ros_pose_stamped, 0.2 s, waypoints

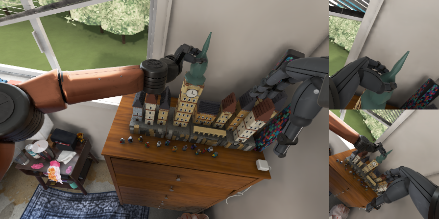R 326 -277 542, 0 0 -100, 100 0 0, 81, tips 13 -10 103, 18 89 104, 3 90 105, -11 90 102. L 672 -238 417, 36 -92 -16, -93 -36 -2, 30, tips 15 -13 105, 17 -55 106, 5 -58 105, -11 -61 102. Camera 173 -123 701, 65 -5 -76, 9 -99 14
right_pose: {position: {x: 0.3257, y: -0.2775, z: 0.5424}, orientation: {x: 0.707, y: 0.707, z: 0.000, w: 0.000}}
right_gripper: {position: 0.0806}
right_thumb: {thumb_x: 0.0125, thumb_y: -0.0103, thumb_z: 0.1033}
right_index: {index_x: 0.0178, index_y: 0.0890, index_z: 0.1043}
right_middle: {middle_x: 0.0033, middle_y: 0.0896, middle_z: 0.1053}
right_ring: {ring_x: -0.0106, ring_y: 0.0899, ring_z: 0.1022}
left_pose: {position: {x: 0.6721, y: -0.2376, z: 0.4168}, orientation: {x: 0.626, y: -0.434, z: 0.538, w: 0.361}}
left_gripper: {position: 0.0304}
left_thumb: {thumb_x: 0.0155, thumb_y: -0.0134, thumb_z: 0.1047}
left_index: {index_x: 0.0174, index_y: -0.0553, index_z: 0.1055}
left_middle: {middle_x: 0.0047, middle_y: -0.0576, middle_z: 0.1049}
left_ring: {ring_x: -0.0108, ring_y: -0.0606, ring_z: 0.1022}

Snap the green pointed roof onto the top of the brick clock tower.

right_pose: {position: {x: 0.3274, y: -0.2779, z: 0.5421}, orientation: {x: 0.707, y: 0.707, z: 0.000, w: 0.000}}
left_pose: {position: {x: 0.6746, y: -0.2384, z: 0.4007}, orientation: {x: 0.630, y: -0.434, z: 0.533, w: 0.361}}
left_gripper: {position: 0.0154}
left_thumb: {thumb_x: 0.0128, thumb_y: -0.0330, thumb_z: 0.1007}
left_index: {index_x: 0.0171, index_y: -0.0441, index_z: 0.1015}
left_middle: {middle_x: 0.0042, middle_y: -0.0511, middle_z: 0.1034}
left_ring: {ring_x: -0.0108, ring_y: -0.0581, ring_z: 0.1017}
